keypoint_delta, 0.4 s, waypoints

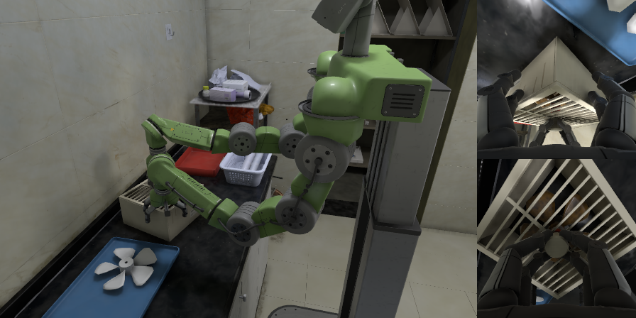R -294 647 1098, -2 100 8, 96 0 28, 9, tips 19 -13 146, 18 12 146, -18 12 146, -18 -12 146. L -259 684 978, -12 91 40, -96 0 -28, 112, tips 18 64 147, 18 -64 147, -18 -65 146, -18 65 147. Base. Camera 788, 0 43 90, 100 0 0

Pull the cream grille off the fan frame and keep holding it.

R501497497511501492494501487t499527484i500461474m500462474r500538474 L499506507504500503495500500t500500500i500500500m500501501r500499501 B500500500
